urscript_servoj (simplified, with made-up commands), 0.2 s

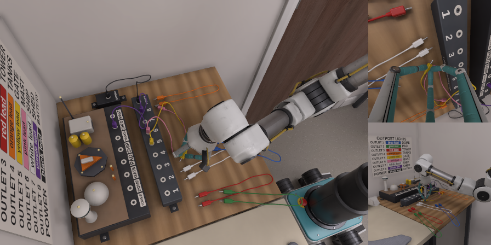R joints 25 11 -20 93 2 -105 64, 610 -276 25, 21 -22 -95, 63 -71 31, 6, tips 0 -13 199, 6 6 198, -5 6 198. Torso joints 422. Base. Camera 756 39 802, -20 -47 -86, -95 32 5
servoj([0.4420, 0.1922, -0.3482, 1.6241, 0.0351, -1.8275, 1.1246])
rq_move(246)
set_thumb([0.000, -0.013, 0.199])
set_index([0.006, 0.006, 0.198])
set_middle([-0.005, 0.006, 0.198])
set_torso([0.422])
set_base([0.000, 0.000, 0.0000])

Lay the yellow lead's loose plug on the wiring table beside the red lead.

servoj([0.4029, 0.1715, -0.3675, 1.6999, -0.0057, -1.8466, 1.1526])
rq_move(255)
set_thumb([0.000, -0.007, 0.197])
set_index([0.003, 0.002, 0.196])
set_middle([-0.002, 0.001, 0.196])
set_base([0.000, 0.000, -0.0003])
